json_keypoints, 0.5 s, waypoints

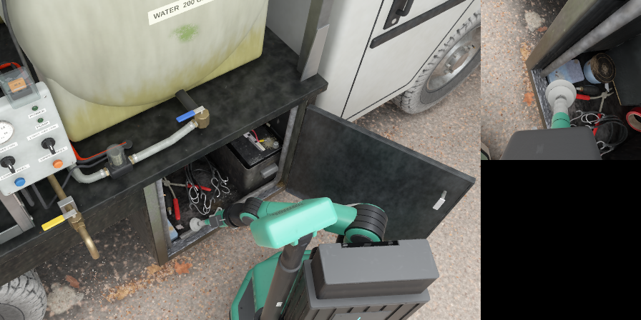R 239 391 239, 26 61 -75, 83 25 50, 40. Camera -468 379 1620, 57 -9 -82, -8 -100 6
{"arm": {"points": [207.0, 317.8, 328.6, 213.8, 383.1, 223.7, 263.5, 398.3, 253.6]}}

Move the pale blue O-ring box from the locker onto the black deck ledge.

{"arm": {"points": [354.1, 453.9, 216.4, 320.0, 488.5, 102.6, 379.0, 499.2, 104.0]}}
